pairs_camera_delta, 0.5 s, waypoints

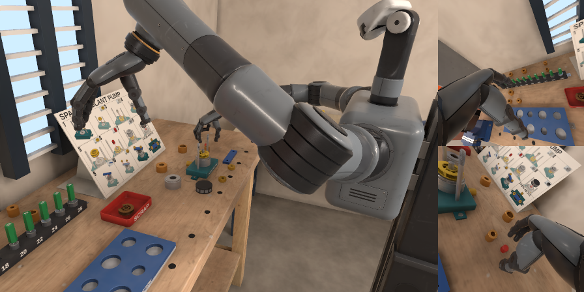R -49 -31 1417, -5 92 40, -98 4 -20, 54, tips 17 11 124, 27 81 125, 6 82 125, -13 40 66. L -206 -55 632, -4 91 41, 98 -4 19, 96, tips 17 13 122, 29 -106 123, 6 -107 125, -18 -107 121. Base. Camera 588, 5 -91 -41

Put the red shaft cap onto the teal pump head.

R: position x=-4 y=+19 z=+6 rotation rx=+0.1 ry=+0.0 rz=+0.1 grip=-23 thumb thumb_x=+0 thumb_y=+13 thumb_z=+0 index index_x=-1 index_y=-12 index_z=+0 middle middle_x=+0 middle_y=-12 middle_z=+0 ring ring_x=+0 ring_y=+0 ring_z=-1 | L: position x=+0 y=+0 z=+0 | base forward=+0 left=+0 turn_left=+0.0
